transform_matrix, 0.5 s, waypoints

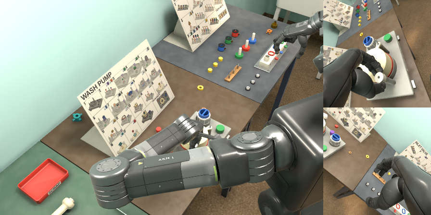R 420 -249 1143, 0 0 -100, 76 65 0, 62, tips 15 9 124, 24 85 126, 6 85 125, -10 40 66, -22 39 60. L 305 191 950, 1 0 -100, -72 70 0, 21, tips 15 -25 124, 24 -62 126, 6 -61 126, -10 -40 66, -21 -39 60. Base. Camera -332 608 1927, 63 -28 -72, -41 -91 1
right matrix: -0.647 0.762 -0.001 0.420 0.762 0.647 0.002 -0.249 0.003 0.001 -1.000 1.143; gripper: 0.062; thumb: 0.015 0.009 0.124; index: 0.024 0.085 0.126; middle: 0.006 0.085 0.125; ring: -0.010 0.040 0.066; little: -0.022 0.039 0.060
left matrix: -0.695 -0.719 0.006 0.305 -0.719 0.695 0.000 0.191 -0.004 -0.005 -1.000 0.950; gripper: 0.021; thumb: 0.015 -0.025 0.124; index: 0.024 -0.062 0.126; middle: 0.006 -0.061 0.126; ring: -0.010 -0.040 0.066; little: -0.021 -0.039 0.060
base: 0.000 0.000 0.000

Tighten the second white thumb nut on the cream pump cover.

right matrix: -0.647 0.762 -0.002 0.420 0.762 0.647 0.003 -0.249 0.004 0.001 -1.000 1.143; thumb: 0.015 0.008 0.124; ring: -0.010 0.041 0.065; little: -0.021 0.039 0.059
left matrix: -0.985 -0.171 0.005 0.306 -0.171 0.985 0.001 0.191 -0.005 0.000 -1.000 0.950; gripper: 0.003; thumb: 0.016 -0.039 0.121; index: 0.023 -0.053 0.124; middle: 0.006 -0.055 0.123; ring: -0.010 -0.040 0.062; little: -0.021 -0.039 0.056
